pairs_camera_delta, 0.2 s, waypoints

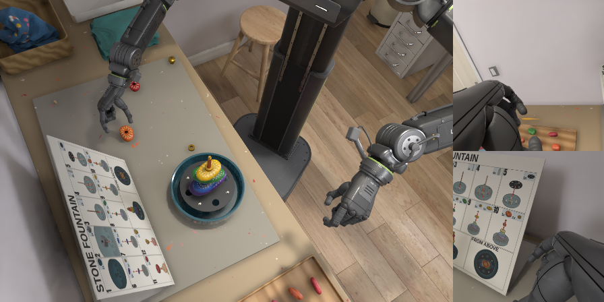R -322 -78 1067, 23 84 50, -84 42 -33, 41, tips 13 2 105, 13 75 105, 6 37 63, -8 34 56, -18 33 50. L 199 126 733, -56 51 65, 28 -62 73, 20, tips 13 -16 91, 14 -62 91, 5 -37 62, -9 -34 56, -18 -33 50. Base. Camera 1068, 7 -47 -88

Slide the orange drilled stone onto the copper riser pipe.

R: position x=-15 y=-28 z=+71 rotation rx=+4.6 ry=+1.0 rz=+4.4 grip=-1 thumb thumb_x=+0 thumb_y=+0 thumb_z=+0 index index_x=+0 index_y=-1 index_z=+0 middle middle_x=+0 middle_y=+0 middle_z=-1 ring ring_x=+0 ring_y=+0 ring_z=+0 little little_x=+0 little_y=+0 little_z=+0 | L: position x=+0 y=+0 z=+0 grip=+1 thumb thumb_x=+0 thumb_y=+1 thumb_z=+0 index index_x=+0 index_y=+1 index_z=+0 middle middle_x=+0 middle_y=+0 middle_z=+0 ring ring_x=+0 ring_y=+0 ring_z=+0 little little_x=+0 little_y=+0 little_z=+0 | base forward=+0 left=+0 turn_left=+0.0
